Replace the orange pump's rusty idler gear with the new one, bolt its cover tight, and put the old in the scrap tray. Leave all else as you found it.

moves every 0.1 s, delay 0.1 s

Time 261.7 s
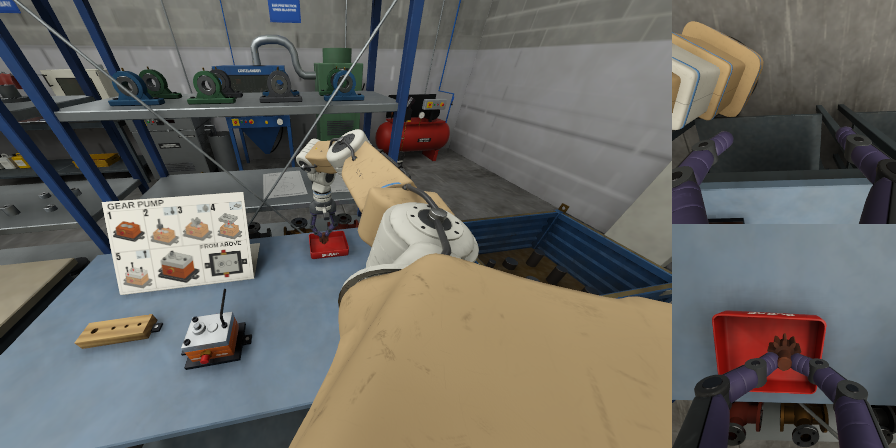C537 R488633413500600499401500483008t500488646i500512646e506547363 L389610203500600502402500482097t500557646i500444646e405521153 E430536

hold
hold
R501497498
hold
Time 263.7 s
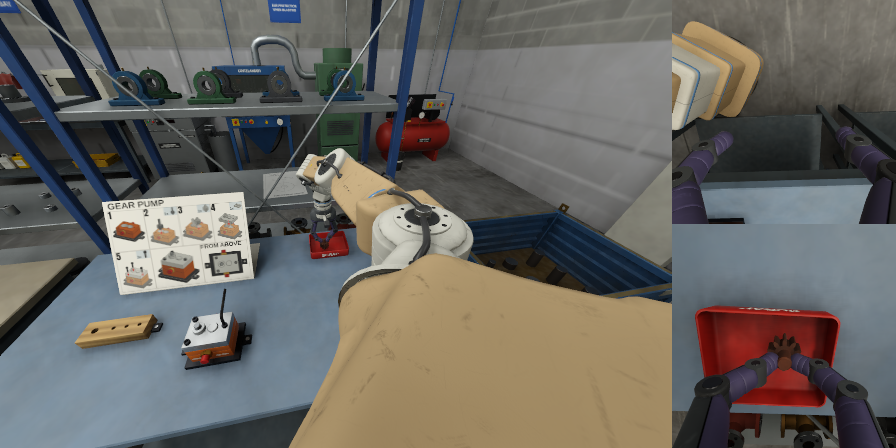C537 R488642414500600500401500483008t500488646i500512646e503553362 L389610203500600502402500482097t500557646i500444646e405521153 E430536

R502501497
R501501498
R501501498
R501500497
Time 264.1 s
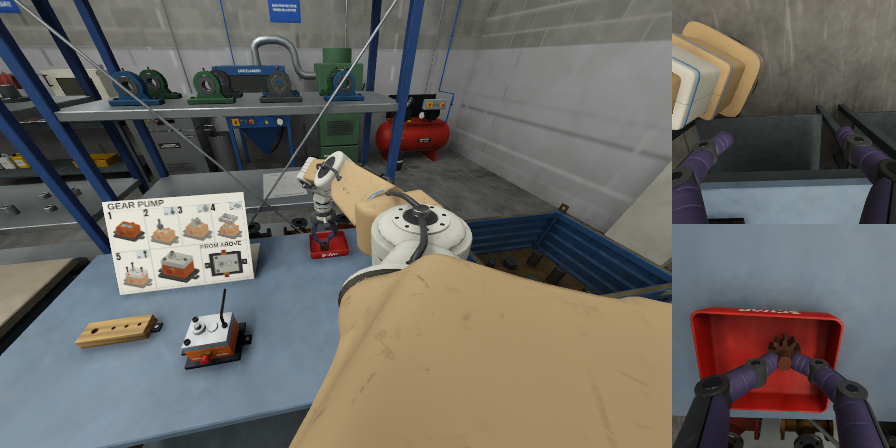C537 R488643415500600500401500483008t500488646i500512646e502555362 L389610203500600502402500482097t500557646i500444646e405521153 E430536

R501500496
R501497497
hold
hold
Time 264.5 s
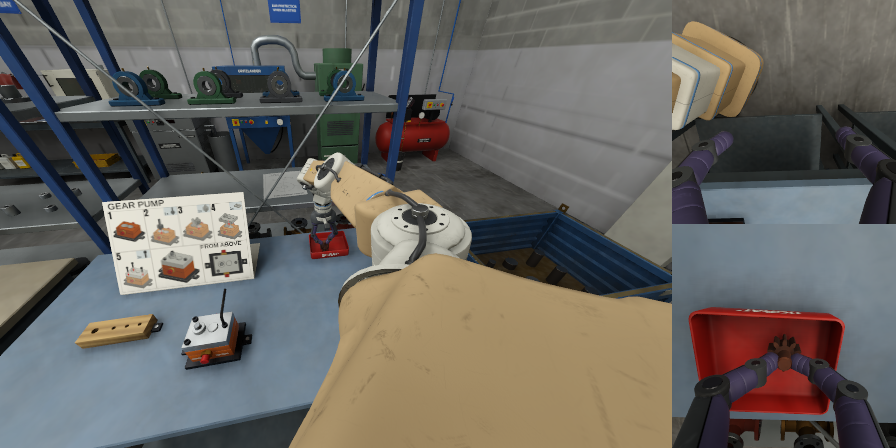C537 R488644415500600500401500483007t500488646i500512646e502555362 L389610203500600502402500482097t500557646i500444646e405521154 E430536

hold
hold
hold
R501498497t500514494i500481491
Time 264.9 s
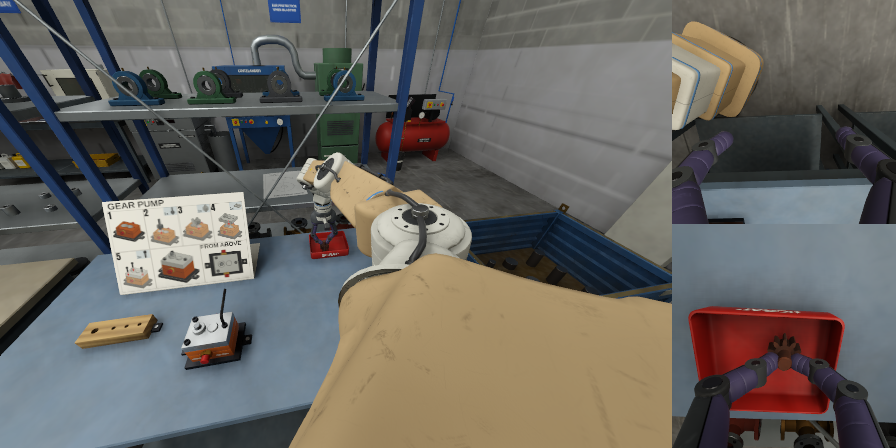C537 R488644415500600500401500483008t500488646i500512647e502555362 L389610203500600502402500482097t500557646i500444646e405521153 E430536

Rt500505498i500493497
Rt500499500i500501500
Rt500497500i500503500
Rt500495500i500504500
Rt500490500i500509500
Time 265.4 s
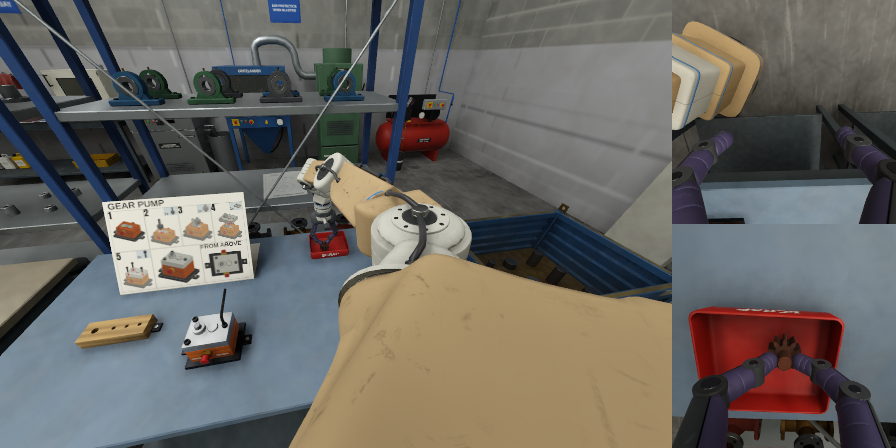C537 R488644415500600500401500483014t500485646i500515647e502555362 L389610203500600502402500482097t500557646i500444646e405521154 E430536

Ri500507500
Rt500495500
hold
Rt500501500
hold
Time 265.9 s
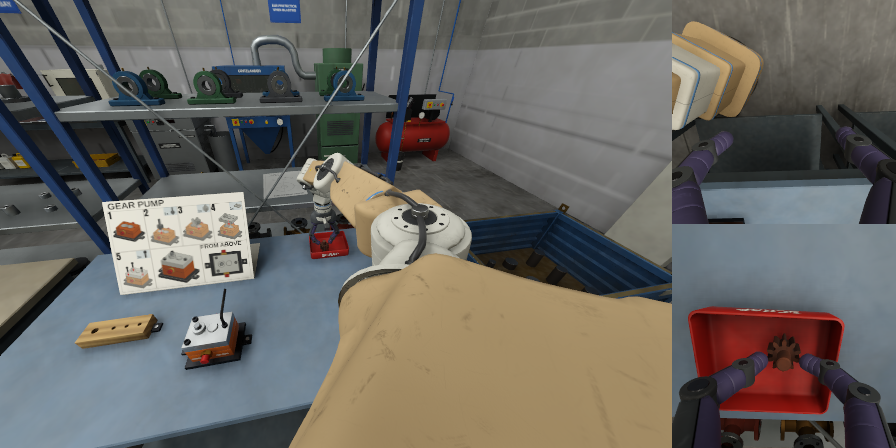C537 R488644415500600500401500483028t500478646i500522647e502555362 L389610203500600502402500482097t500557646i500444646e405521154 E430536

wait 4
R502495497
R502491497
R501484497
R501478497
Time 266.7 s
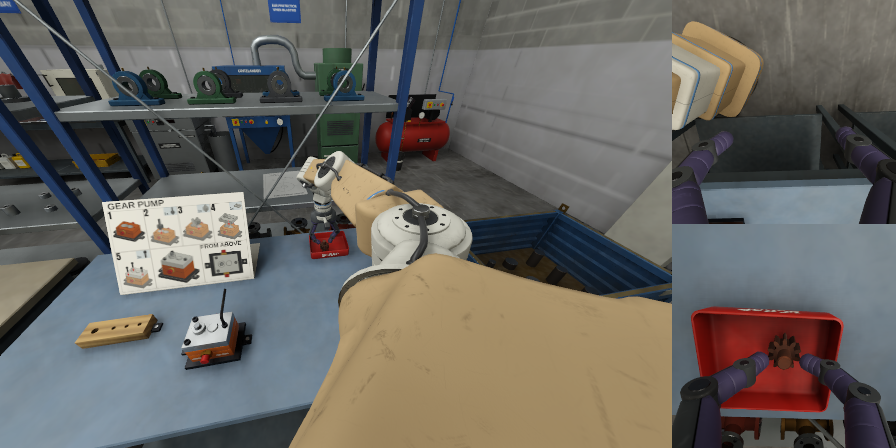C537 R488642415500600500401500483028t500478646i500522647e503552362 L389610203500600502402500482097t500557646i500444646e405521154 E430536

R501472497
R501467497
R502467496
R502471496
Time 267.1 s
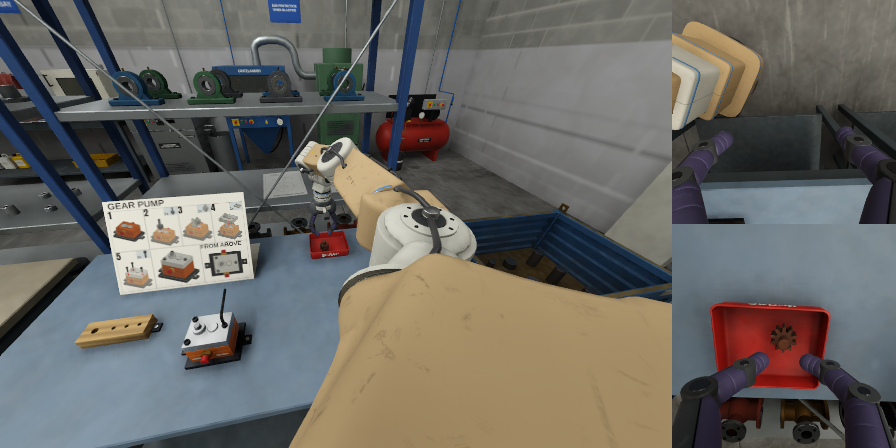C537 R488629415500600501401500483028t500478646i500522647e505544363 L389610203500600502402500482097t500557646i500444646e405521154 E430536

R501482496
hold
R501498497
hold
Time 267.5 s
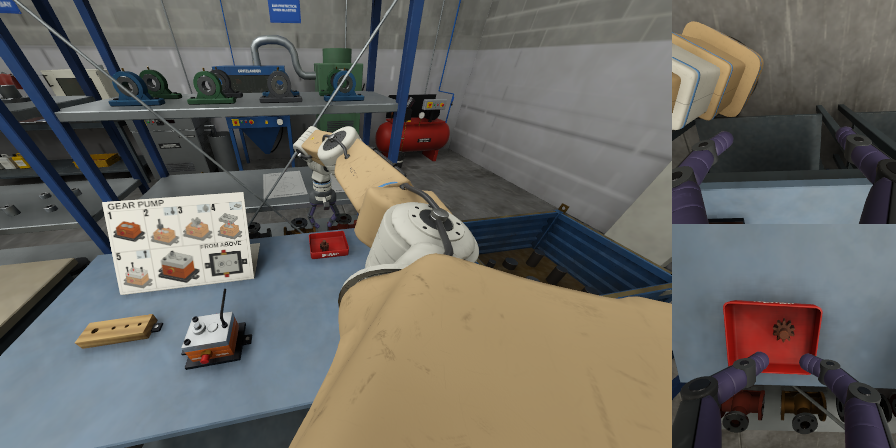C537 R488624415500600500401500483028t500478646i500522647e505542363 L389610203500600502402500482097t500557646i500444646e405521154 E430536

hold
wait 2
Rt500497501i500502501
Rt500485504i500515503
Rt500468505i500533504
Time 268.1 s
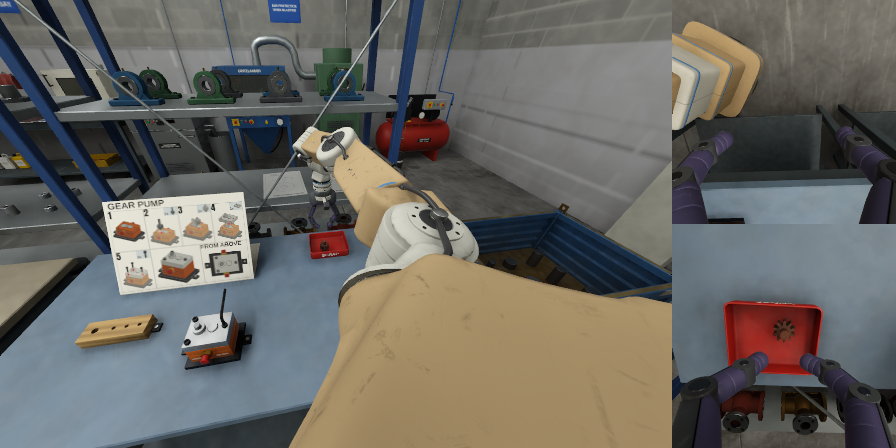C537 R488624415500600500401500483044t500469649i500530649e504542363 L389610203500600502402500482097t500557646i500444646e405521154 E430536

Rt500455500i500544500
Rt500466497i500538497
Rt500479495i500523495
hold
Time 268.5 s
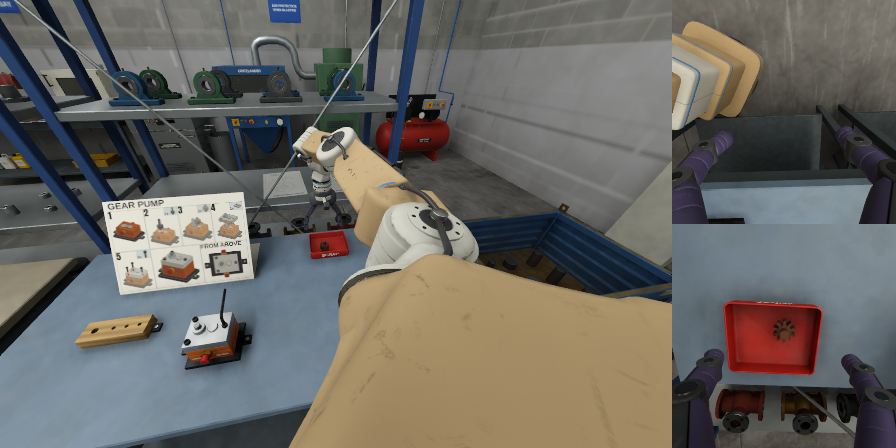C537 R488624415500600500401500483124t500429648i500571648e504542363 L389610203500600502402500482097t500557646i500444646e405521154 E430536

Rt500496498
hold
hold
R497499489498500505500t500512500i500488500
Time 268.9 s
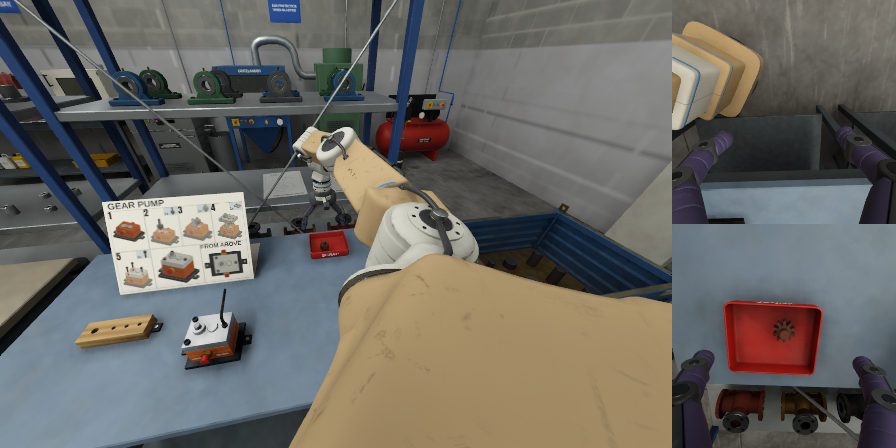C537 R488624415500600500401500483126t500426646i500574646e504542363 L389610203500600502402500482097t500557646i500444646e405521154 E430536

R493498481496499511500t500513500
R489497475495499517500t500512500i500489500
R486497471494499520500t500507500i500489500
R484496469493499521500t500506500i500489500
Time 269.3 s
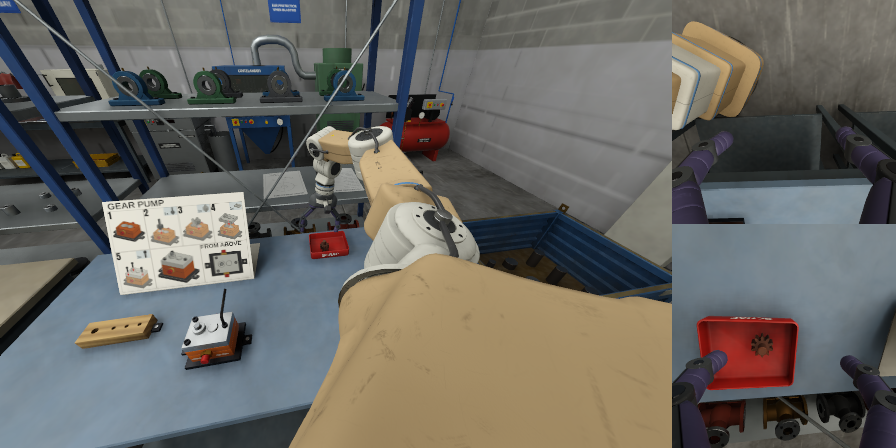C537 R481624404474596492405473483099t500441646i500557647e525542365 L389610203500600502402500482097t500557646i500444646e405521153 E430536

R483497468492499522500t500505500i500489500
R484498469493499522500t500505500i500489500
R484498468493499522500t500507500i500489496
R484497468492499522500t500508500i500489492
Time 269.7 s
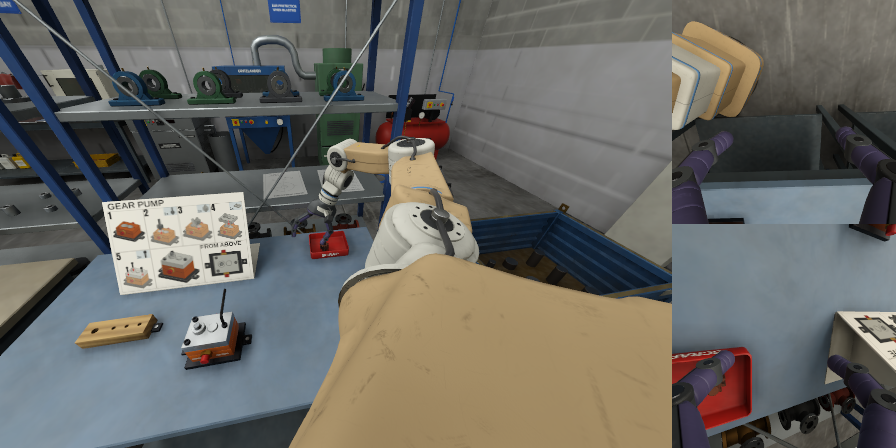C537 R474623392450585484416447485081t500447646i500545646e543547362 L389610203500600502402500482097t500557646i500444646e405521154 E430536

R484498468492499523500t500508500i500487485
R484499468493499523500t500508496i500489487e523512489
R483499468493499523500t500508494i500489492e516512492
R483499468493499523500t500508491i500490497e507508497
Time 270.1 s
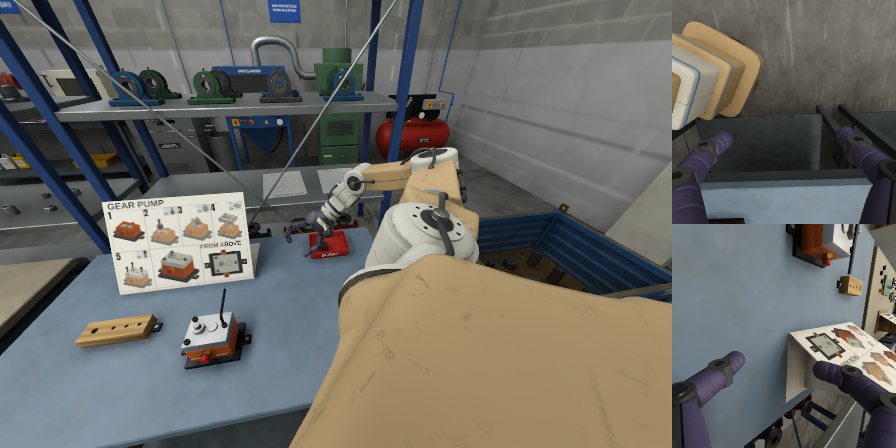C537 R465623379426562475438422491055t500458643i500530632e553551358 L388610203500600502402500482097t500557646i500444646e405521154 E430536

R485499470493499521500t500511488i500488499e497504501
R488499474495500518500t500510490i500494500e485500507
R490498479496500515500t500508493i500495499
R492498480496499514500t500506498i500496500
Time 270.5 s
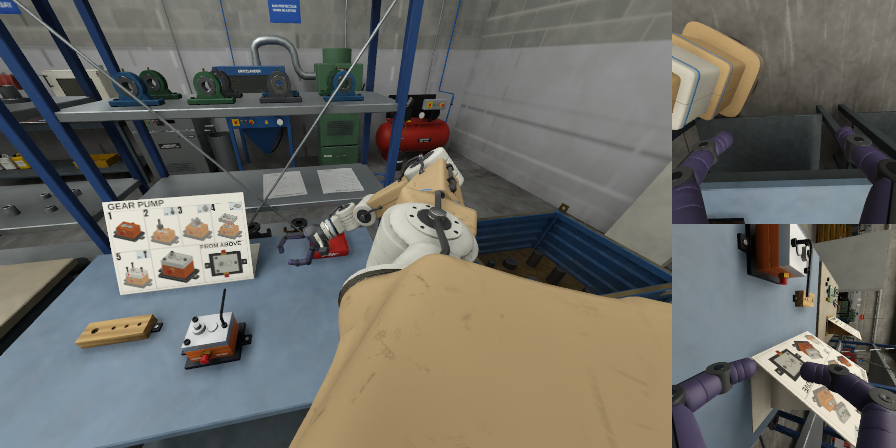C537 R457622368412536470463407498032t500471630i500520631e547551360 L388610204500600502402500482097t500557646i500444646e405521154 E430536

R490498477496499515500t500505499i500497500
R487498470494499518500t500505500e454536505
R484498465493499520500t500507500e465545496
R483499462494500519500t500505500e477546491
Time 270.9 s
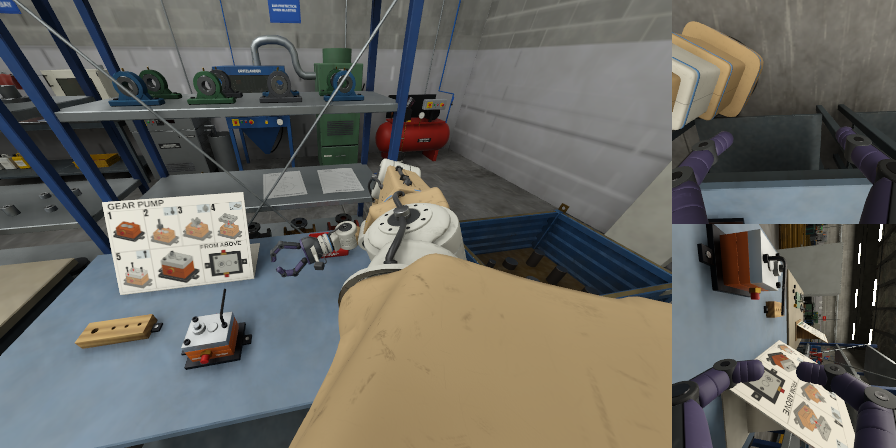C537 R452622358406514467484401504024t500477630i500518631e530562363 L389610203500600502402500482097t500557646i500444646e405521154 E430536

R479502461496500514500t500504500e484537490
R470506461498500507500t500500499i500498499e487524493
R467510466t500502498i500493497e488517494
R470514476t500500499i500498499e487520492
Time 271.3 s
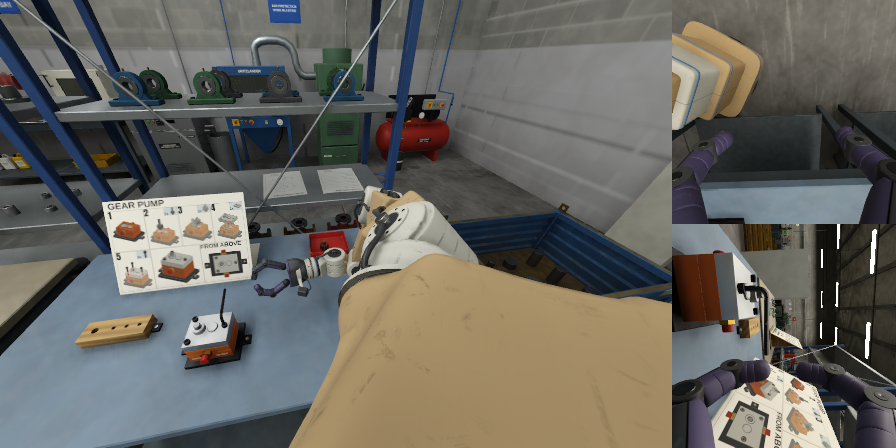C537 R438625342405500467497400508017t500481629i500514629e524574360 L389610204500600502402500482097t500557646i500444646e405521154 E430536

R478513487500500500500t500502501i500502501
R489508495
R496503498t500501501
R499500498
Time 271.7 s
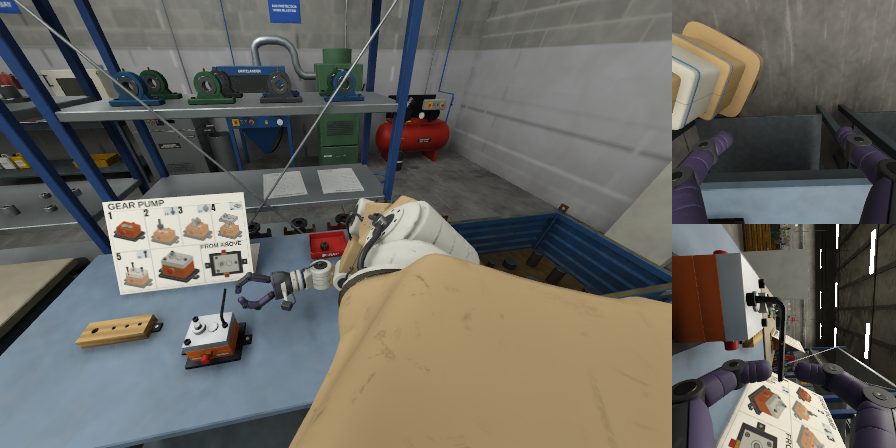C537 R433629340405500468498400508018t500482630i500517631e521579357 L389610204500600502402500482097t500557646i500444646e405521154 E430536

hold
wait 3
R501498498
hold
hold
